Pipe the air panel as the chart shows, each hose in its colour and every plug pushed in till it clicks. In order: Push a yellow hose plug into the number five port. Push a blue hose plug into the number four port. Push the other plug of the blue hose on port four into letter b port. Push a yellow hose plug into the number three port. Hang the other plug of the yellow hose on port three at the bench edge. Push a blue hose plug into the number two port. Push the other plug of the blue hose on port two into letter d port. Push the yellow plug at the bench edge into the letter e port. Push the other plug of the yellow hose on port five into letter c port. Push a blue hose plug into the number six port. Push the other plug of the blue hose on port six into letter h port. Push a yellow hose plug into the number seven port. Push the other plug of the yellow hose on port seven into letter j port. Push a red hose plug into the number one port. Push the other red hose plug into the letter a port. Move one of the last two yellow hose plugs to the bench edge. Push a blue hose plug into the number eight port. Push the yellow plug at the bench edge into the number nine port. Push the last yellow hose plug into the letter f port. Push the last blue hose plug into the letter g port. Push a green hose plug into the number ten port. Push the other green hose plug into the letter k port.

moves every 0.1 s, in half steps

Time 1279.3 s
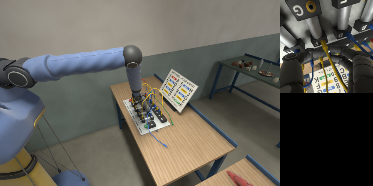C534 R516727521542584535483469594016t500480658i515519660m485518660e485561428

Rt500505500i500495500m500496500
Rm500495500
Rt500505500i500495500m500495500
Rt500504500i500495500m500495500
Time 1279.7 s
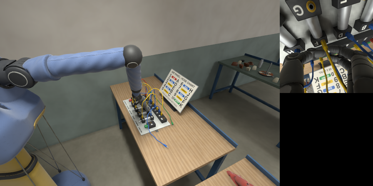C534 R516727521542584535483469594006t500485658i515513660m485513660e485561428

Rt500503500i500495500m500495500
Rt500498500i500494500m500495500
Ri500500499m500495500
Rm500495500
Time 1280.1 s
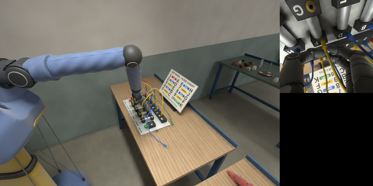C534 R516727521542584535483469594002t500485658i515510661m485508660e485561428

Rm500495500
Rt500503499i500496499m500498499
Rt500504499
hold
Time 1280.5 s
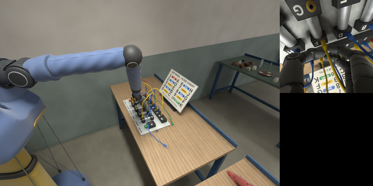C534 R516727521542584535483469594000t500485658i515511660m485504659e485561428

Rt500503499
Rt500503499i500495498m500499499
Rt500503499
Rt500503499
Ri500494497m500498499
